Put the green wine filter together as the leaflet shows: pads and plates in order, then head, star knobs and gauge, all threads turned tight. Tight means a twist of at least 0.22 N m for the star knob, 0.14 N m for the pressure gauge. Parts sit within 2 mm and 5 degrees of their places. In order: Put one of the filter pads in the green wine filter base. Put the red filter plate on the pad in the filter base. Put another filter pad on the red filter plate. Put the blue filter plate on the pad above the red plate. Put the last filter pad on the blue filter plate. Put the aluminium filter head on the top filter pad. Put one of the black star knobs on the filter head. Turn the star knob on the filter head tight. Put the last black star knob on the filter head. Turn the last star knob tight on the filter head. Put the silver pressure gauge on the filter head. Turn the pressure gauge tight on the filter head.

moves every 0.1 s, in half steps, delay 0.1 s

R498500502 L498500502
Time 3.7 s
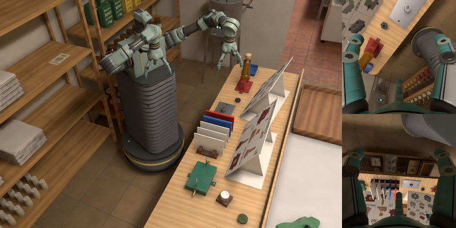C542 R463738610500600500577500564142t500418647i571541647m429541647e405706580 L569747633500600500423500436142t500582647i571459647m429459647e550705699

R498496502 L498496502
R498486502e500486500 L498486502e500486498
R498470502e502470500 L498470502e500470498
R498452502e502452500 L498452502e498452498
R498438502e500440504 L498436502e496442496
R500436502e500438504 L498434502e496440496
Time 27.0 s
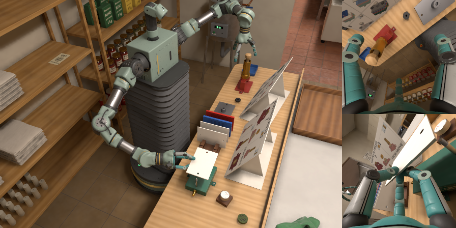C542 R507790483600503493498600501000t500492645i505506644m495506644e394757518 L593743651500600500441500419142t500582647i571459647m429459647e573693718

hold
hold
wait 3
R500500504
hold
hold
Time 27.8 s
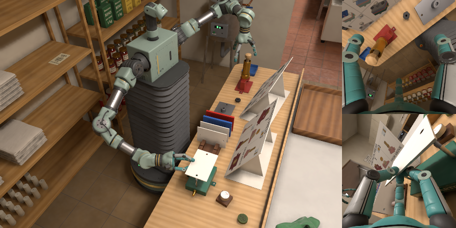C542 R507791482600500491500600500000t500492645i505506644m495506644e394759518 L593743651500600500441500419142t500582647i571459647m429459647e573693718

hold
R498516502498500496500
R496530500497500494500
R496538500e512542515
R498534500e510538515
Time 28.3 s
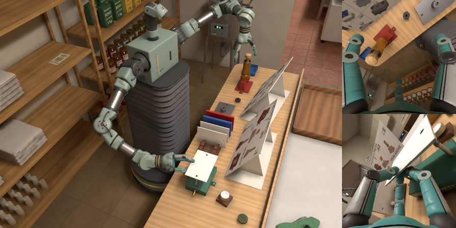C542 R506794482600498491502600499000t500492645i505506644m495506644e395762520 L593743651500600500441500419142t500582647i571459647m429459647e573693718

R498530502
R498530502
hold
R500512502
hold
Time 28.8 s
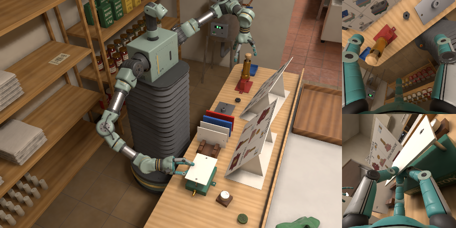C542 R506799482600498491502600499000t500492645i505506644m495506644e396767521 L593743651500600500441500419142t500582647i571459647m429459647e573693718

hold
hold
R498516500505500511500
R498530500510502521500
R498542498515502530500
R500544500515502532500
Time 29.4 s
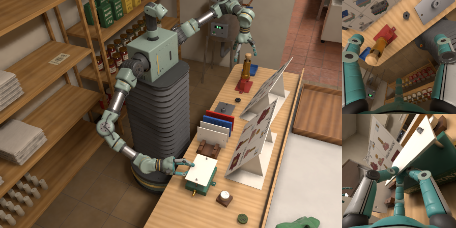C542 R506801482600502491498600501000t500492645i505506644m495506644e396766521 L593743651500600500441500419142t500582647i571459647m429459647e573693718

R500532500512500523500
R498520500
hold
hold
hold
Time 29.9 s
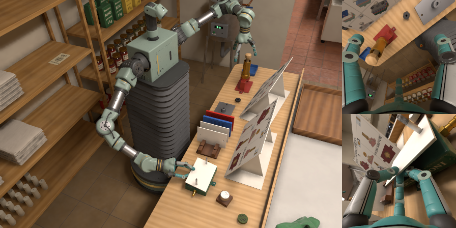C542 R507808482598517491484598508000t500492645i505506644m495506644e397762518 L593743651500600500441500419142t500582647i571459647m429459647e573693718

R498500500
Rt500514492i486490489m515490489
R496500502t500501500i499500500m501500500
R494500503t500499500i501501500m499501500
R489498505t500498500i502501500m498501500
R487500507t500499499
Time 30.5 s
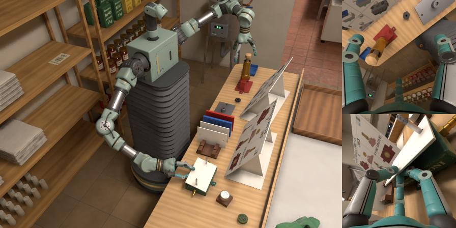C542 R506807482598517491484598508004t500489647i507507645m493507645e397762518 L593743651500600500441500419142t500582647i571459647m429459647e573693718

R487504507
R487508507t500500499
R489512505
R491512505
R491514505
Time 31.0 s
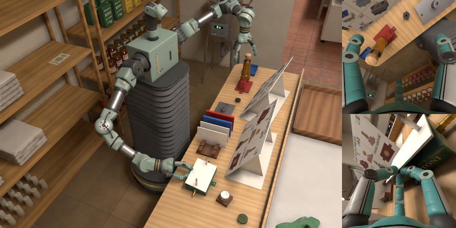C542 R504809483598517491483598508006t500488645i508508644m492507645e395762519 L593743651500600500441500419142t500582647i571459647m429459647e573693718

R491512507
R489510507
R485502508
R479492510t500499500
R472478513i501500500m499500500
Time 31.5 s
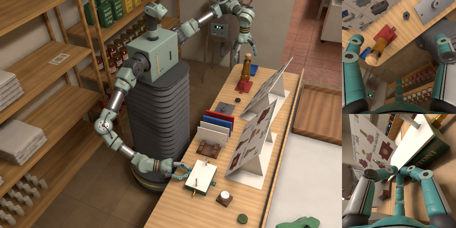C542 R502810484598517491483598508006t500488645i508507644m492507645e394763520 L593743651500600500441500419142t500582647i571459647m429459647e573693718

R468462515t500498501i502500501m497500501
R472460513t500498501i504500502m496500501
R481472510t500498501
Ri503500501m497500501
R498496502
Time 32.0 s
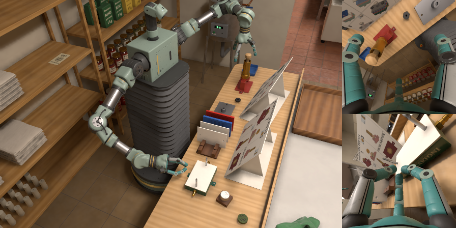C542 R497804486598517491483598508011t500486646i511507646m489507646e388757521 L593742651500600500441500419142t500582647i571459647m429459647e573693718

Ri501500501
Rt500499500
R500496502t500495500i504502500m496503500
R500474504t500487500i511507500m489507500
R501446506500498502500t500484500i514508500m486508500
R508418521502494504500
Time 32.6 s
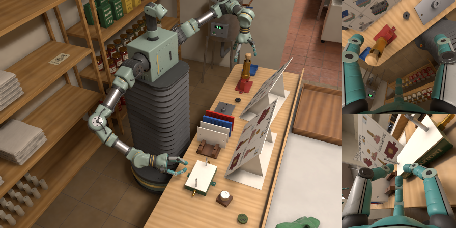C542 R497802486598517491484598508028t500477646i518511646m482511646e388756520 L593743651500600500441500419142t500582647i571459647m429459647e573693718

R516406536503488510500
R528414555504480515500
R535434566506474519500
R538450573508472521500
R537462570506472523500
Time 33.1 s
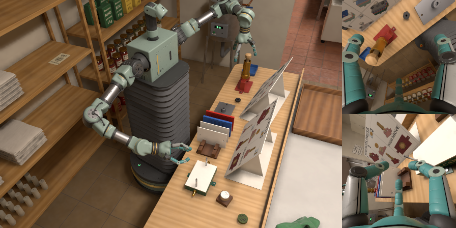C542 R502786495597526503474596508047t500468646i527515647m473515646e386741517 L593743651500600500441500419142t500582647i571459647m429459647e573693718

R535470566506472523500
R536476562505472525500
R542478563505468527500
R551476572503462532500e565502473
R559474583502454540500e594504466
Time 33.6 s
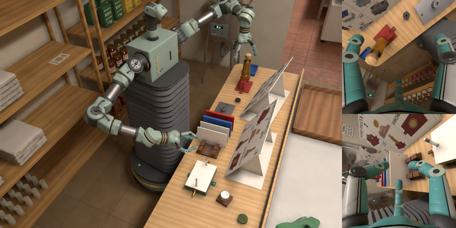C542 R510781509588540524458590505047t500468646i527515647m473515646e392736513 L593742651500600500441500419142t500582647i571459647m429459647e573693718

R567476588497450546500
R569476586495448550500
R571478584491446549500
R571478584487446549500
R571482586483444546500
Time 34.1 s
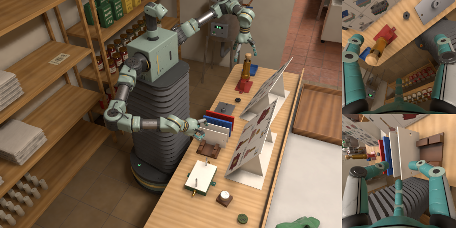C542 R523777527558564549433573484047t500468646i527515647m473515646e416735505 L593743651500600500441500419142t500582647i571459647m429459647e573692718

R571482586479444546500
R569486588475444546500
R569486590473446543500
R569490592469446541500
R567492592466446539500
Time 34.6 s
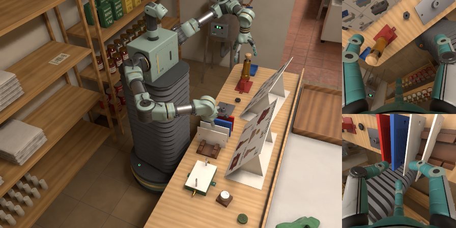C542 R538774546510585551429542444047t500468646i527515647m473515646e463723509 L593743651500600500441500419142t500582647i571459647m429459647e573692718

R564496593462444534500
R560500595462444532500
R553512590463448526500
R544522579465456522500
R530534558474468515500
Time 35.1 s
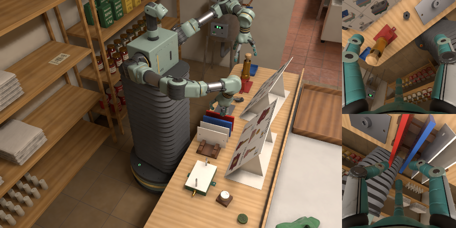C542 R549775562477593528447512416047t500468646i527515647m473515646e492712528 L593743651500600500441500419142t500582647i571459647m429459647e573692718

R520538538483478510500
R508530519489488505500
hold
R498508504498498500500
hold
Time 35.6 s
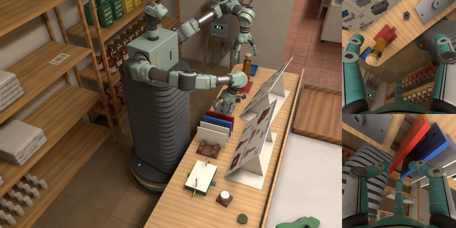C542 R552780568468594514458500409047t500468646i527515647m473515646e504712542 L593743651500600500441500419142t500582647i571459647m429459647e573692718

hold
R498500500
hold
R498504498t500504500i495497500m504498500
R496518498
R494536495t500504500m504498500
R494552495t500504500i495497500m504498500
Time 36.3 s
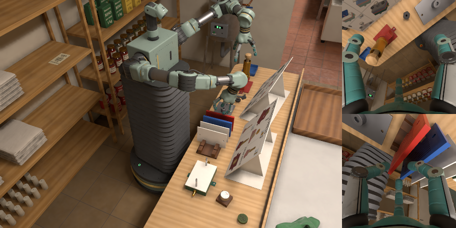C542 R553781568468594514459500409041t500471646i524514647m475514646e504713542 L593743651500600500441500419142t500582647i571459647m429459647e573693718

R494556495t500504500i495497500m504498500
R496550498t500504500i495497500m504498500
R496538500t500504500i495497500m504498500
Rt500504500i495497500m504498500
Rt500504500i495497500m504498500
